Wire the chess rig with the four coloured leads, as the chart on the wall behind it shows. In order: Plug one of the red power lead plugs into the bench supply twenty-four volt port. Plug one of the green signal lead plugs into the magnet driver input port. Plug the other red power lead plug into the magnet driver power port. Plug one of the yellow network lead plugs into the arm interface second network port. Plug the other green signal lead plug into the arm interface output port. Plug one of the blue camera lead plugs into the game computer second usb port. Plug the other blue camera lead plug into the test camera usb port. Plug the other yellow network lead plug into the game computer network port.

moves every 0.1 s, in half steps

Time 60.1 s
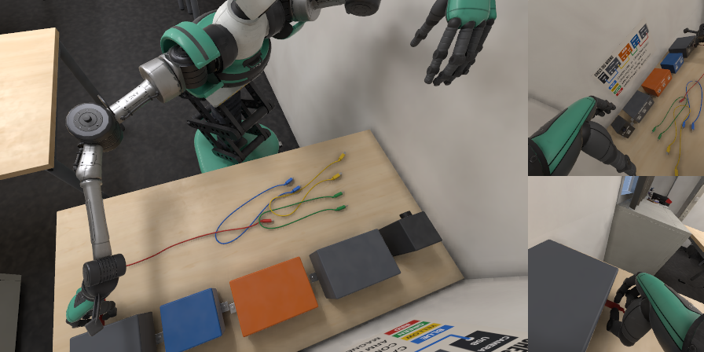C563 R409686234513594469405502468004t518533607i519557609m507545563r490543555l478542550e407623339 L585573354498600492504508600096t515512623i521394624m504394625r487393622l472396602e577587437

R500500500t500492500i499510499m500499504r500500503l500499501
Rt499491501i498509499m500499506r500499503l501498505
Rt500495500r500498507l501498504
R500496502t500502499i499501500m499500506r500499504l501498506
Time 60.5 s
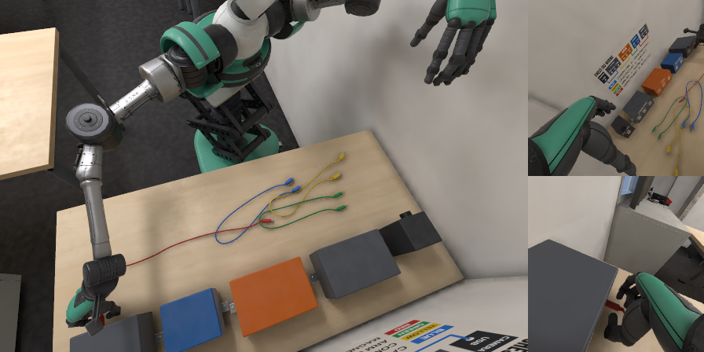C563 R409686234513594469405502468016t517524607i517566607m507544568r490541560l478540554e407623339 L585573354498600492504508600096t515512623i521394624m504394625r487393622l472396602e577587437

R494478516t500504499m499500506
R487456536r500500502l500500503e459502537
R479442566l500500502e437508565
R480442590500496500500r500500502e429512583
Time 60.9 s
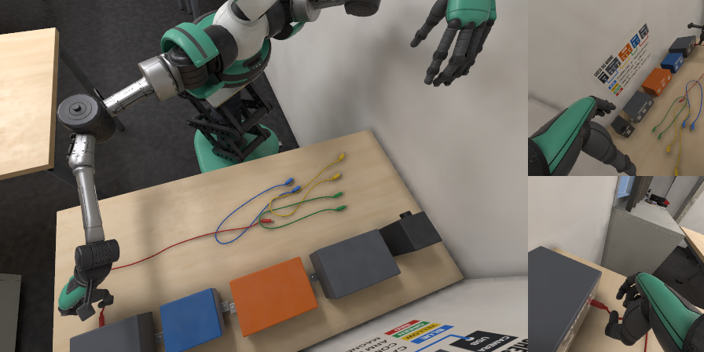C563 R407679240512594469405502468012t517528606i517566608m506544573r490541563l478539558e400623346 L585573354498600492504508600096t515512623i521394624m504394625r487393622l472396602e577587437

R518454590500488500500m500500501r500500502l501500502e441506577
R567470575500478500500e463504553
R605484558500470500500r500500502e482500530
R617488548500466500500e494502512
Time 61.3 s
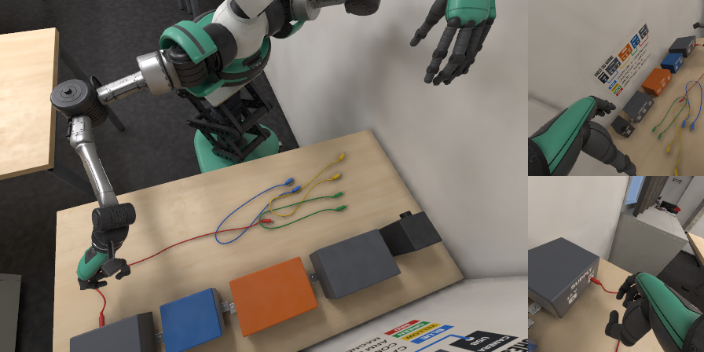C563 R420672257517594470412501453012t517528606i517566608m506543574r490541565l479539560e391624358 L585573354498600492504508600096t515512623i521394624m504394625r487393622l472396602e577587437

R621492544500466500500r500499501e498500504
R621494544500466500500e502500496
R621492544500466500500e508496486
R621494544500466500500e512498480
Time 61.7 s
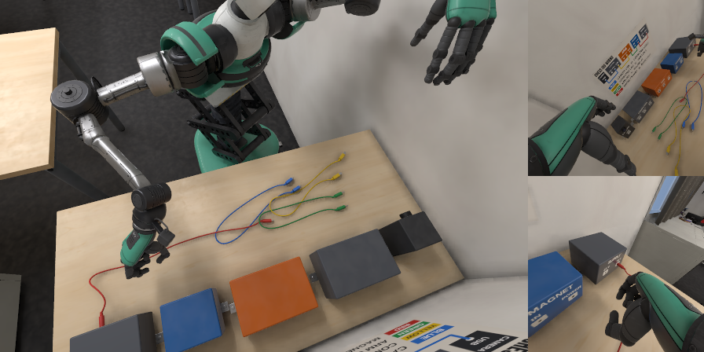C563 R444670266523594474425500434012t517528606i517566608m506543574r490540566l479539560e392624357 L584573354499600492504508600096t515512623i521394624m504394625r487393622l472396602e577587437

R621496544500466500500e514498476
R621498542500468498500e523498468
R619498542500468498500e525496464
R619504544500466500500e533498459
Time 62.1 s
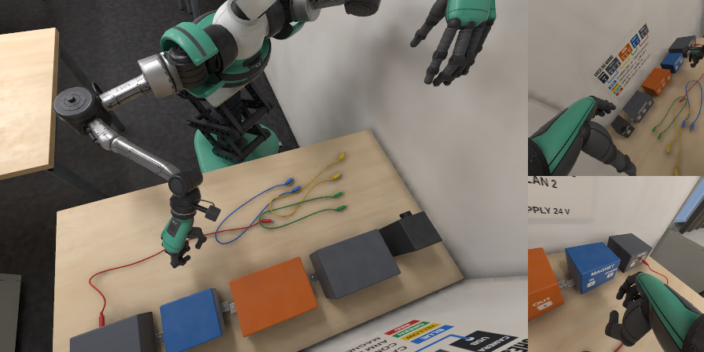C563 R469670275528594479441500419012t517528606i517566608m506543574r490540566l479539560e396624351 L585573354498600492504508600096t515512623i521394624m504394625r487393622l472396602e577587437

R619502544498466500500
R619506544498466498500
R619506542498468498500
R619508542500468498500
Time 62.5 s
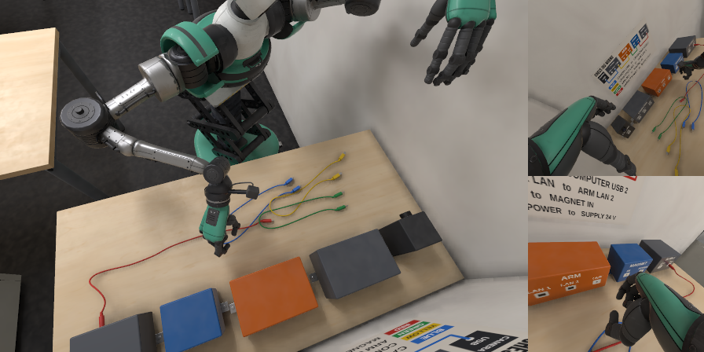C563 R493671284532593485461499408012t517528606i517566608m506543574r490540566l479539560e404622342 L585573354499600492504508600096t515512623i521394624m504394625r487393622l472396602e577587437

R619510544500468500500
R619512544500468498500
R617514542498468498500
R617516542498468498500
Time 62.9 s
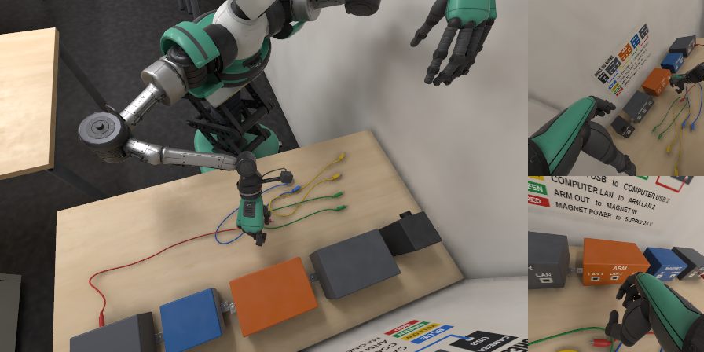C563 R517674293535593492483498401012t517528606i517566608m506543574r490540566l479539560e418622332 L585573354499600492504508600096t515512623i521394624m504394625r487393622l472396602e577587437

R619518542498466498500e581498461
R617520542498468498500e587496465
R617520542498468498500e589496469
R617522542498468498500
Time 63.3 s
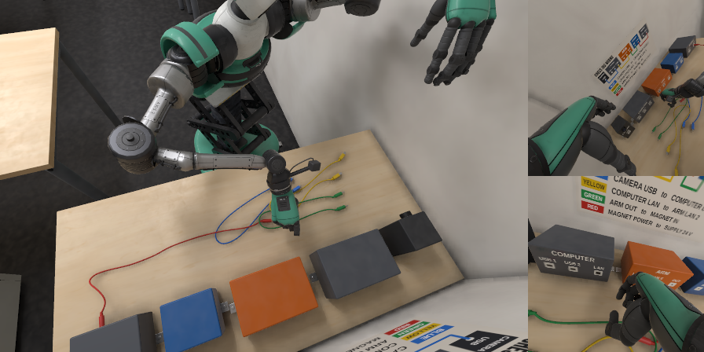C563 R541679302537593500506498400012t517528606i517566608m506543574r490540566l479539560e435621324 L585573354498600492504508600096t515512623i521394624m504394625r487393622l472396602e577587437

R617522540500468498500
R615522540500468498500
R609522540498470498500
R599522538498472498500
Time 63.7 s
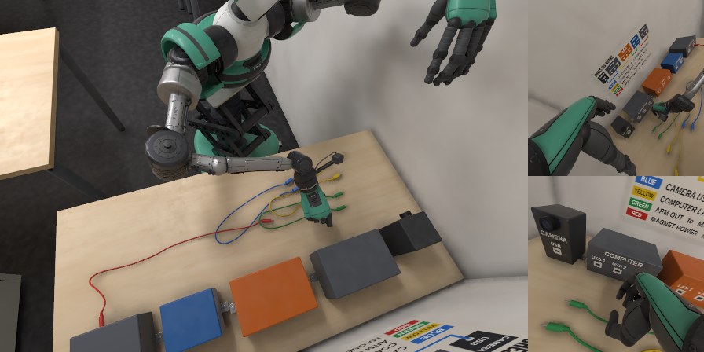C563 R562683309536593507525497403012t517528606i517566608m506543574r490540566l479539560e454623321 L585573354499600492504508600096t515512623i521394624m504394625r487393622l472396602e577587437

R584518529498478498500
R564514521500484498500
R536506511500490498500
hold
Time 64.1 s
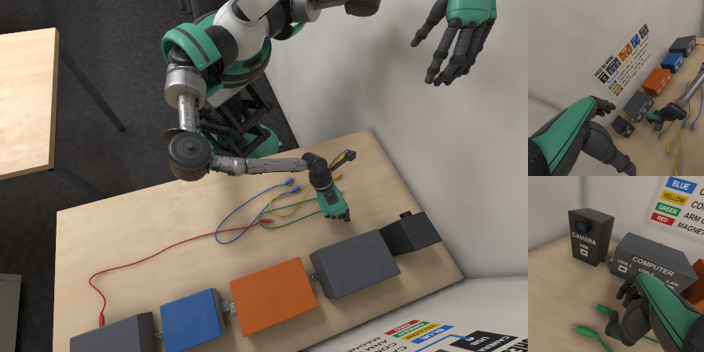C563 R576686314536593511537497407012t517528606i517566608m506543574r490540566l479539560e465625322 L585573354498600492504508600096t515512623i521394624m504394625r487393622l472396602e577587437

hold
hold
R500500500
R506506502
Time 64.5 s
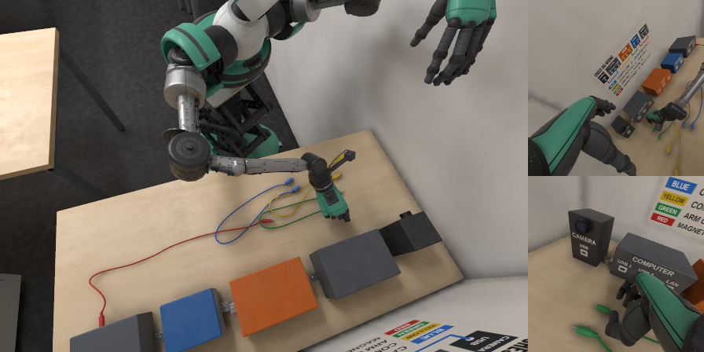C563 R576686314536593511537497407012t517528606i517566608m506543574r490540566l479539560e465625322 L585573354498600492504508600096t515512623i521394624m504394625r487393622l472396602e577587437

R518514504498500500500
R522524506
R518530504
R510526502
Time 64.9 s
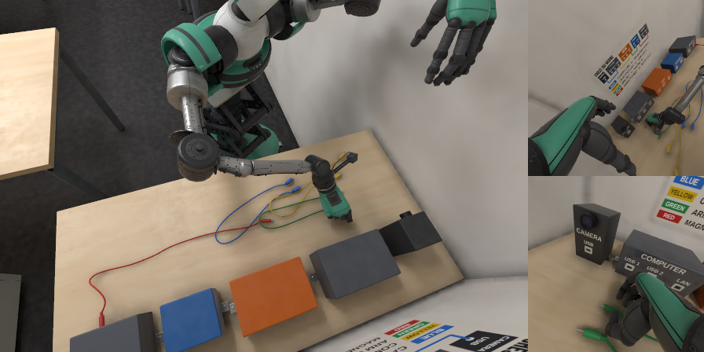C563 R579691315536593511537496407012t517528606i517566608m506543574r490540566l479539560e469627323 L585573354498600492504508600096t515512623i521394624m504394625r487393622l472396602e577587437

R502514502
R500502502500500500500
hold
R500498500
hold
R498502500
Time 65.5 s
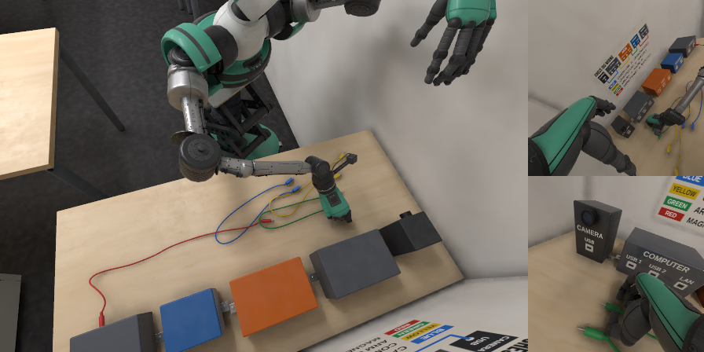C563 R580692315536593511537496407012t517528606i517566608m506543574r490540566l479539560e470628323 L585573354498600492504508600096t515512623i521394624m504394625r487393622l472396602e577587437

R498504500
R500508498
R502506496
R502506498
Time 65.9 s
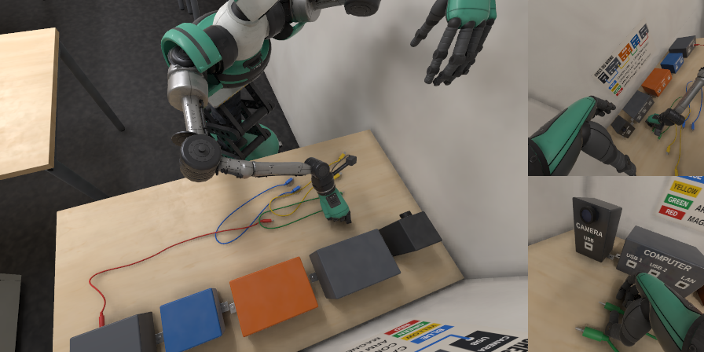C563 R580694315536593511537496407012t517528606i517566608m506543574r490540566l479539560e470629323 L585573354498600492504508600096t515512623i521394624m504394625r487393622l472396602e577587437

R500506502
R500508502
R500508500
R500508500
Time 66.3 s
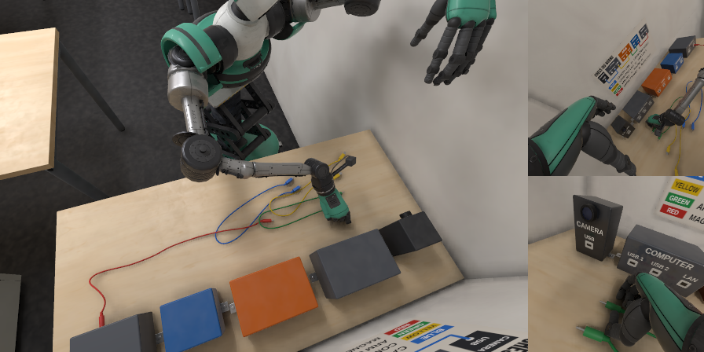C563 R580695315536593511537496407012t517528606i517566608m506543574r490540566l479539560e471629324 L585573354498600492504508600096t515512623i521394624m504394625r487393622l472396602e577587437

R500500500
Rt500500501
hold
hold
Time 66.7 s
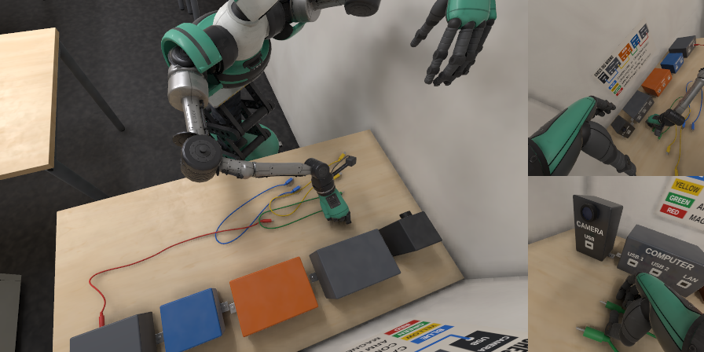C563 R580695315536593511537496407012t517528606i517566608m506543574r490540566l479539560e471629323 L585573354498600492504508600096t515512623i521394624m504394625r487393622l472396602e577587437

hold
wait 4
R496500504t500499501
R494500508
R496500508
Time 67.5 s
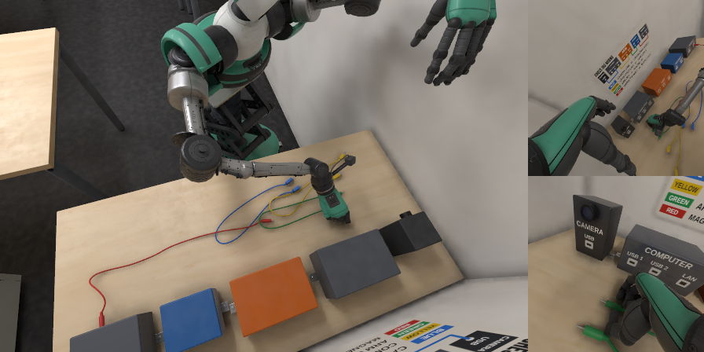C563 R579695315536593511537496407011t518529606i517566608m506543574r490540566l479539560e470629323 L585573354498600492504508600096t515512623i521394624m504394625r487393622l472396602e577587437

hold
hold
hold
Rt499499501
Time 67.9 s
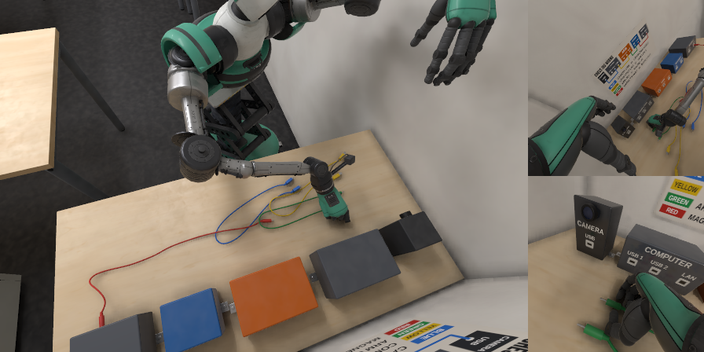C563 R579695316536593511537496407011t518529607i517566608m506543574r490540566l479539560e470629323 L585573354498600492504508600096t515512623i521394624m504394625r487393622l472396602e577587437

Rt500504500i501495500
Rt500505500
Ri501495500
Ri501495500
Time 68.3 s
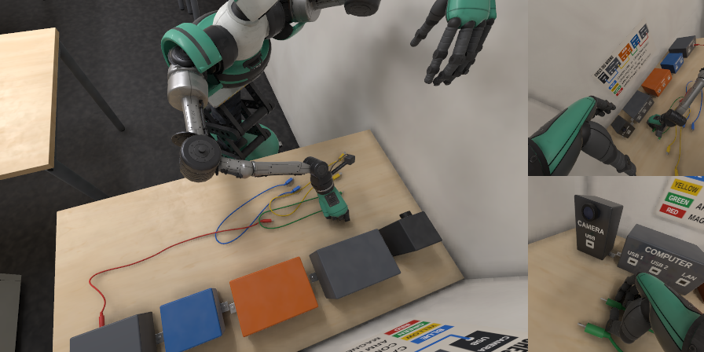C563 R579695316536593511537496407005t518533606i518561608m506543574r490540566l479539560e470629323 L585573354498600492504508600096t515512623i521394624m504394625r487393622l472396602e577587437

Ri500495500
Rt499501500i500495500
Rt500502500i500499500
Rt500500499i500498498
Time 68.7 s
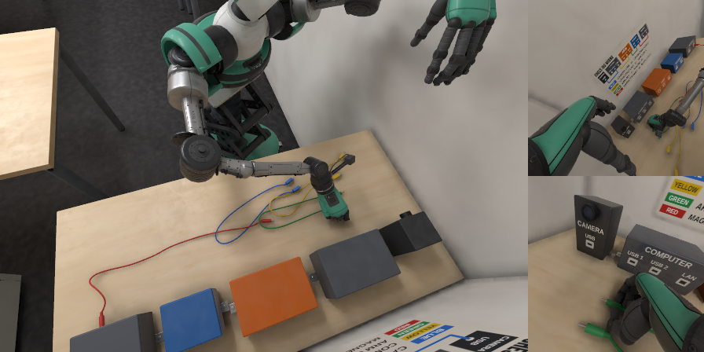C563 R579695316536593511537496407002t518534607i518558609m506543574r490540566l479539560e470629323 L585573354498600492504508600096t515512623i521394624m504394625r487393622l472396602e577587437

Rt500505497i501494496m500500498r500501498l500500498
Rt501508495i502490494m500500497r500500497
Rt501509495m500500497l501500497
Rt501510495i502490495m500500497r500500497l501500497
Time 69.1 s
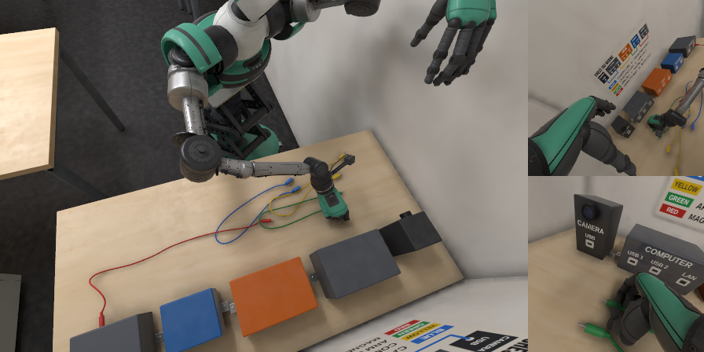C563 R579695316536593511537496407000t518535605i519556607m506544571r491540563l479539557e470629323 L585573354498600492504508600096t515512623i521394624m504394625r487393622l472396602e577587437

Rt501506497i501493497m500500497r500500497
Rt500503499i500496499m500500497l500500498
Rm500500497r499500497l500500498
R498496500i500496498m500500497l500500498
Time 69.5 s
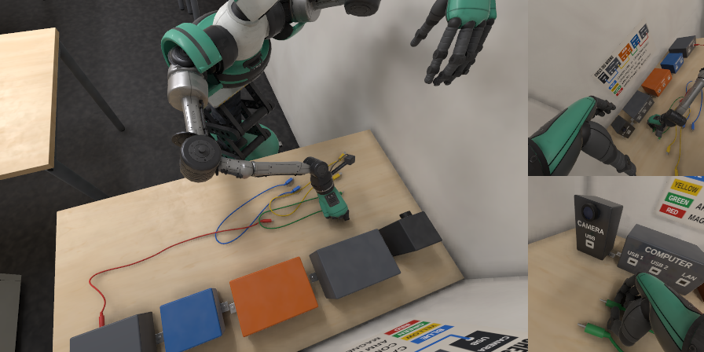C563 R579695316536593511537496407000t518535606i519556608m506544567r490540560l479539554e470629323 L585573354498600492504508600096t515512623i521394624m504394625r487393622l472396602e577587437

R498472500m500500497r500501497l500501498
R492444498500502500500
R468418489500512500500t500504498i501495497m500500497r500501498l500501498
R440410481500524502500m500501498r499501498
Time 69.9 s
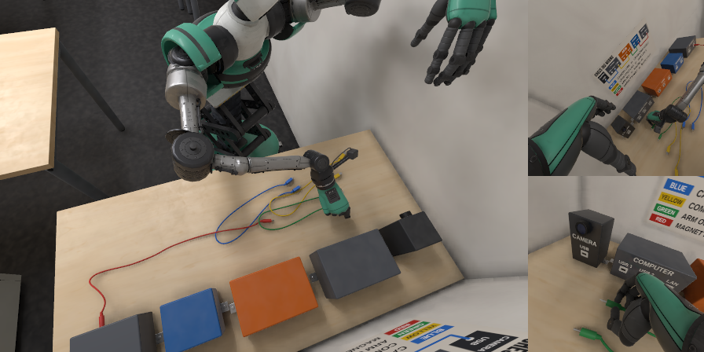C563 R577686315536593510534496406000t518535606i519556608m506544565r491541558l479540553e467625322 L585573354498600492504508600096t515512623i521394624m504394625r487393622l472396602e577587437

R418410475500534502500t501506497i501494497
R406418470502538502500t501507497i501493497m500501499r500501499l500501499
R401426466502540502500t501508496i502492496r500502499
R397434464502542502500t501509496i502491495
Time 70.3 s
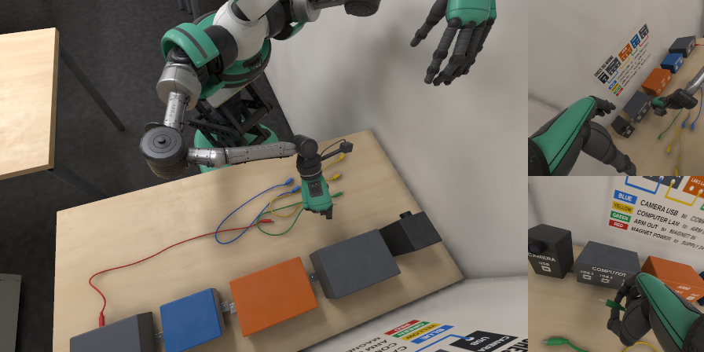C563 R556667308537593499507497400000t518535606i519556608m506545563r490542556l478541551e454620321 L585573354498600492504508600096t515512623i521394624m504394625r487393622l472396602e577587437

R391442464502544502500t501510495i502490494
R387452462502546502500e434482509
R385462460502548502500t501511495i501489494
R383472460502550502500
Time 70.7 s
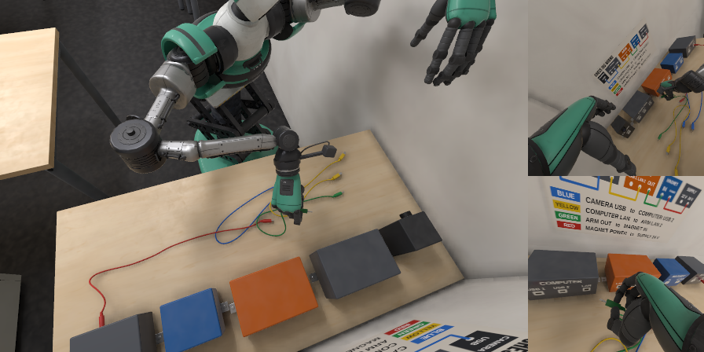C563 R534658300535593489475498403000t518535606i522555608m506545563r490543556l478542551e440617323 L585573354498600492504508600096t515512623i521394624m504394625r487393622l472396602e577587437

R381484458502550502500
R379496458502550502500
R379510458502550502500t503512493
R381522458504550502500
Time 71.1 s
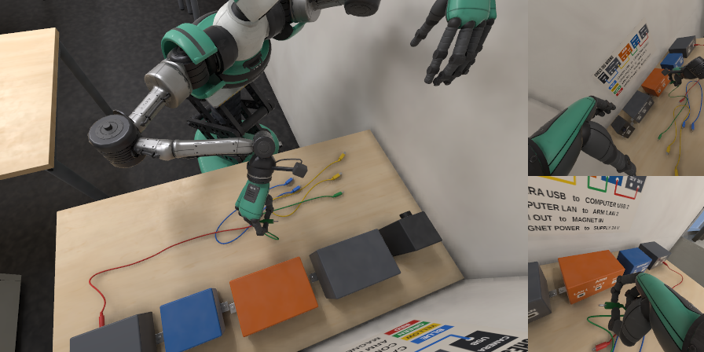C563 R510658291529593479444499417000t516535607i525553608m506545563r490543556l478542551e427619327 L585573354498600492504508600096t515512623i521394624m504394625r487393622l472396602e577587437

R385534460504548502500
R387544460502548502500t505512493
R391554462502546502500
R395562462502544502500t505510494
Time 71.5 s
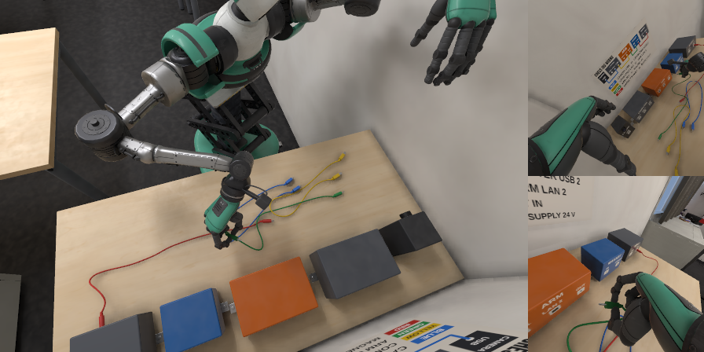C563 R487667283521594473420500440000t517535607i525554608m506545563r490543556l478542551e416621333 L585573354498600492504508600096t515512623i521394624m504394625r487393622l472396602e577587437

R401570464502540502500t504509495i495492495
R407576466500538500500t503506497i495496497
R417574467500536500500
R431566463500532500500t501507496i501495497
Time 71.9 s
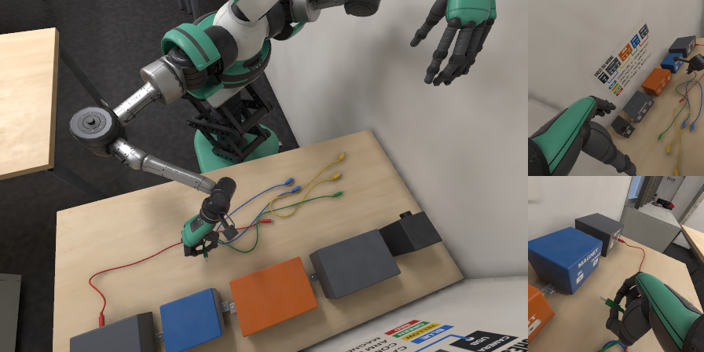C563 R468682276513594469407500462001t520534606i519555608m506545563r490543556l478542551e411623336 L585573354498600492504508600096t515512623i521394624m504394625r487393622l472396602e577587437

R465544453500520500500t501508496i501494496
R495520448t501509496i501492496
R509502464500502500500t501510495i502491495
R504498486t501511494
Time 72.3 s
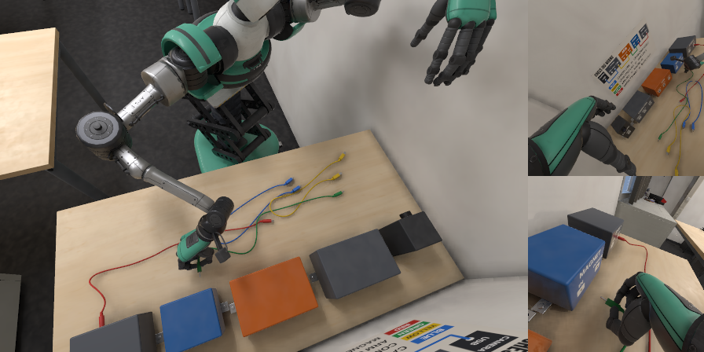C563 R466687267511594469405501469000t520535606i519555608m506545563r490543556l478542551e414624334 L585573354498600492504508600096t515512623i521394624m504394625r487393622l472396602e577587437

Rt501510495
Rt500507497i500494496
Rt500505498i499495497
R504498492504498502500
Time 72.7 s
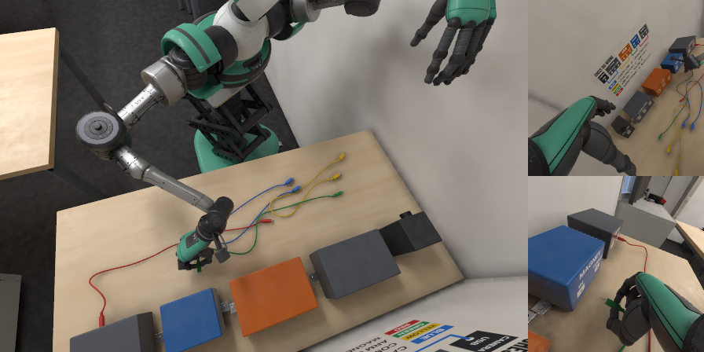C563 R466686268511594469405501468000t519535606i519555608m506545563r490543556l478542551e414624334 L585573354498600492504508600096t515512623i521394624m504394625r487393622l472396602e577587437

R508498478512498504500
R511496470516496506500
R509498470516496506500e534492479
R508498474510498504500
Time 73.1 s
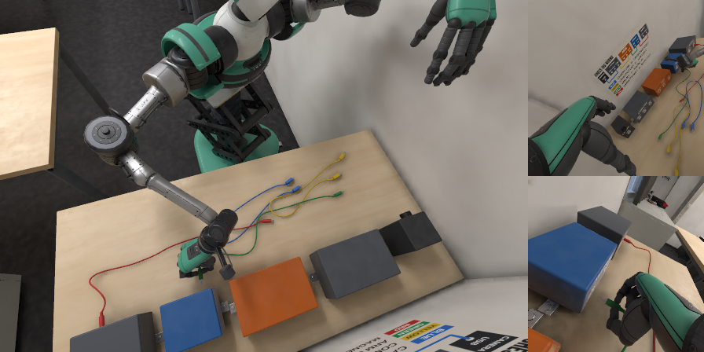C563 R468686262508597479406500466001t519535606i519555608m506545563r490543556l478542551e420623330 L585573354498600492504508600096t515512623i521394624m504394625r487393622l472396602e577587437

R506496480
R502500490
R500498496500500500500
hold
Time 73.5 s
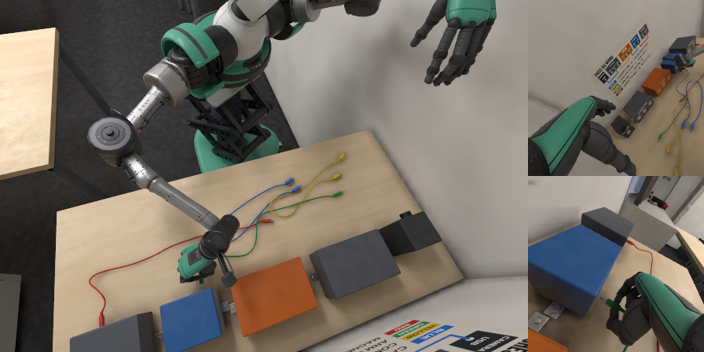C563 R469686260507598480406500466001t519535606i519555608m506545563r490543556l478542551e422622329 L585573354498600492504508600096t515512623i521394624m504394625r487393622l472396602e577587437

hold
hold
R502500498
R502500496
R504498494
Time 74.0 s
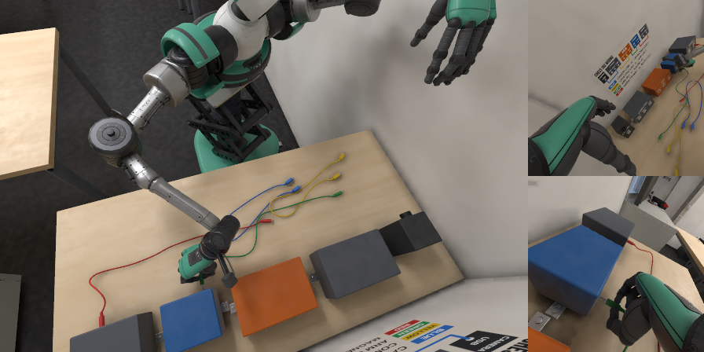C563 R469686260507598480406500466001t519535606i519555608m506545563r490543556l478542551e423622329 L585573354498600492504508600096t515512623i521394624m504394625r487393622l472396602e577587437

R502498494
R502498494
R502500494500502500500
R504498492500506500500
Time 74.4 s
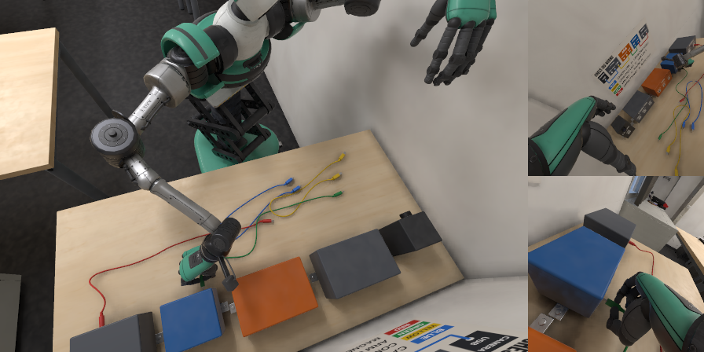C563 R469686258507598480406500467001t519535606i519555608m506545563r490543556l478542551e424622328 L585573354498600492504508600096t515512623i521394624m504394625r487393622l472396602e577587437

R502498494500506500500
R502500496500504500500
Rt500507497i501494496
R500500498t501508497i502493496
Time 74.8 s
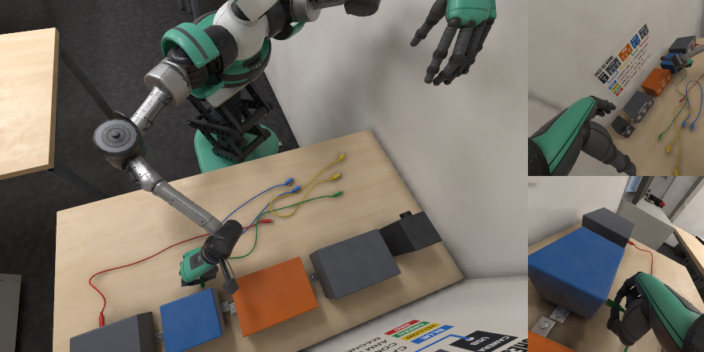C563 R470686258507598479405500470000t518535606i519556608m506545563r490543556l478542551e426622327 L585573354498600492504508600096t515512623i521394624m504394625r487393622l472396602e577587437

Rt501509496i502492495
Rt502510495i502490494
Ri501489494
Rt502511494i502489493
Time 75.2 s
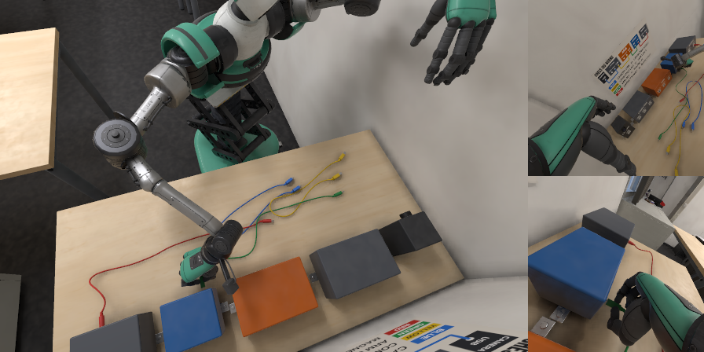C563 R470686258507598479405500470000t518535606i519556608m506545563r490543556l478542551e426622327 L585573354498600492504508600096t515512623i521394624m504394625r487393622l472396602e577587437

R500500496500502500500
R502500490500504500500
R504500488500504500500
hold
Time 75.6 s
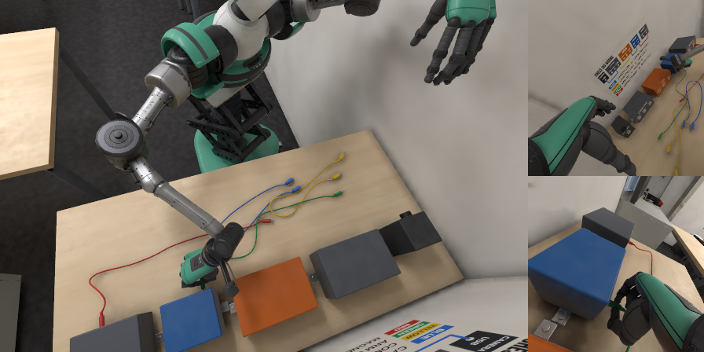C563 R470686257506598479404500472000t518535606i519556608m506545563r490543556l478542551e427622327 L585573354498600492504508600096t515512623i521394624m504394625r487393622l472396602e577587437

hold
hold
R500498492500504500500t503517490i504484489m500500501r500500501
R502498488500508500500t504523485i505479483
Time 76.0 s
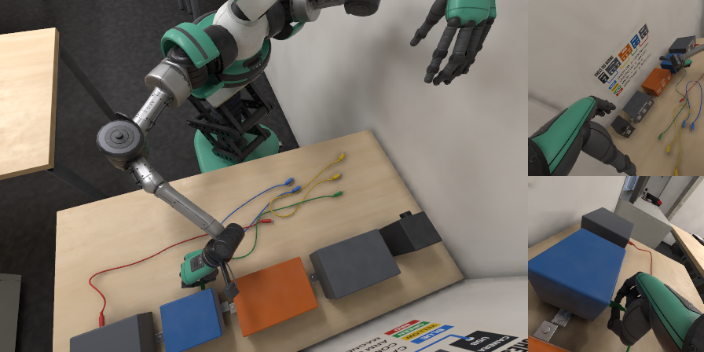C563 R470686256506598479404500473000t517535606i519556608m506545563r490543556l478542551e428622327 L585573354498600492504508600096t515512623i521394624m504394625r487393622l472396602e577587437

R504500484500510500500i505478483
R504500484500508498500t505524485
R504500486m500500499r500500499
Ri505477482
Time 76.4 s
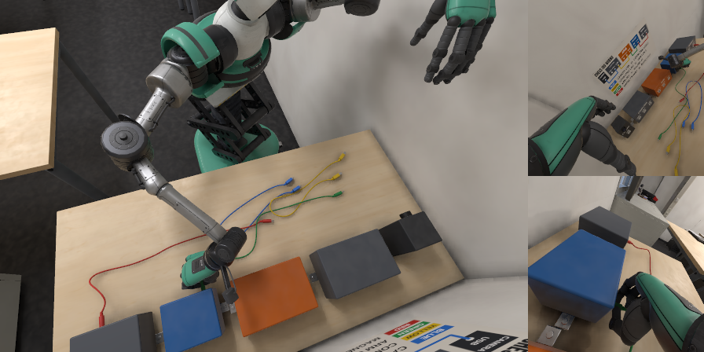C563 R471686255506598479403501477000t515536606i519556609m506545563r490543556l478542551e430623326 L585573354499600492504508600096t515512623i521394624m504394625r487393622l472396602e577587437

hold
hold
hold
R500500496500494500500
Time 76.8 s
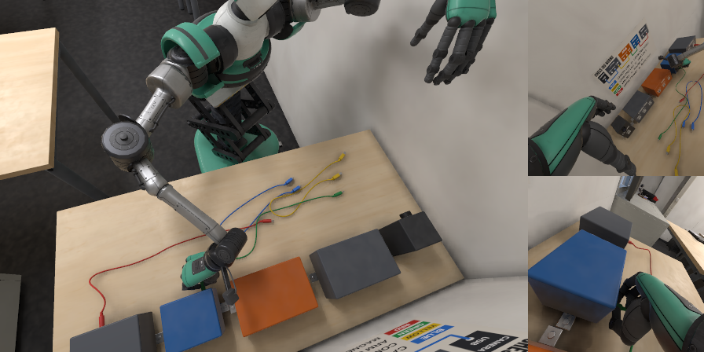C563 R471686255506598479403501477000t516536606i519556609m506545562r490543556l478542551e431623326 L585573354498600492504508600096t515512623i521394624m504394625r487393622l472396602e577587437

R498500500500488500500
R498500502500486500500
R498500504500488500500
R498500504500492500500
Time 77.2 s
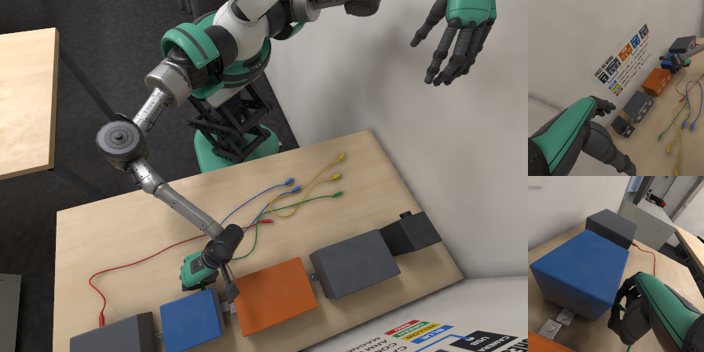C563 R471686255507598479405501469000t518536606i519556609m506545562r490543556l478542551e428623327 L585573354498600492504508600096t515512623i521394624m504394625r487393622l472396602e577587437

Rt504520487i504480485
Rt503515491i503484489m500501499r499501498l500501499
Rt503513492i503486490r499501499
Rt502511494i502488492
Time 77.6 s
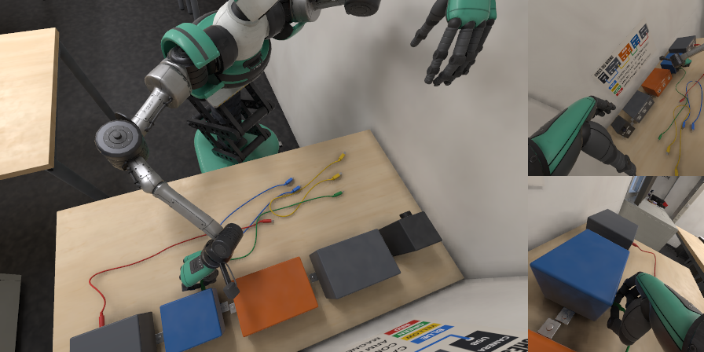C563 R471686255508598480405501468000t518536607i519555609m506546562r489543555l478542550e427623327 L585573354498600492504508600096t515512623i521394624m504394625r487393622l472396602e577587437

Rt501506497i501494496
R500500500t499500500i500500501m500499501r501499501l500499501
Rt499499500i499501500
Rt500499500i500501500
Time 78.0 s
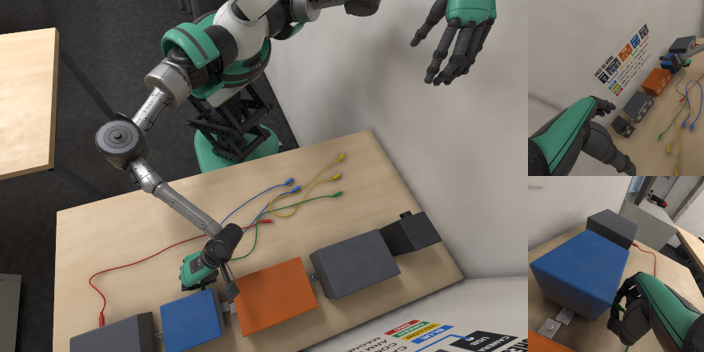C563 R470686255508598480405501468002t518534607i519557609m506545562r490543556l477542551e427623327 L585573354498600492504508600096t515512623i521394624m504394625r487393622l472396602e577587437

R500500500t500498500i500502499
Rt500497500i500502500
Rt500491500i499510499m500499504r500499503l501499502
Rm500498507r500499504l501498503
Rt500496500i499507499m500499509r500498507l501499504
